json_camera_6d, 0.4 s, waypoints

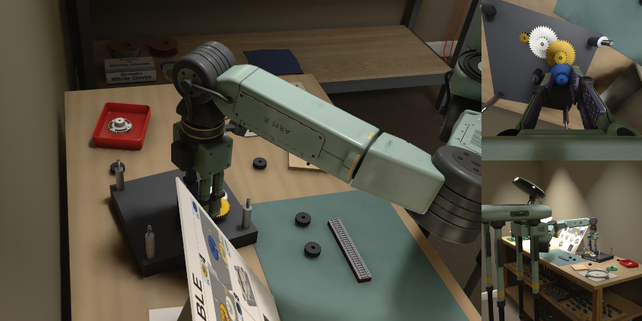R -67 70 897, -7 78 63, 65 52 -56, 30. Base. Camera 703, 7 -77 -63
{"arm": {"position": [-0.067, 0.070, 0.897], "rotation": [0.758, -0.364, 0.541, 0.648, 0.515, -0.561], "gripper": 0.030}, "base": [0.000, 0.000, 0.000]}

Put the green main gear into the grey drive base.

{"arm": {"position": [-0.065, 0.044, 0.882], "rotation": [0.759, -0.370, 0.536, 0.648, 0.516, -0.561], "gripper": 0.031}, "base": [0.000, -0.001, 0.000]}
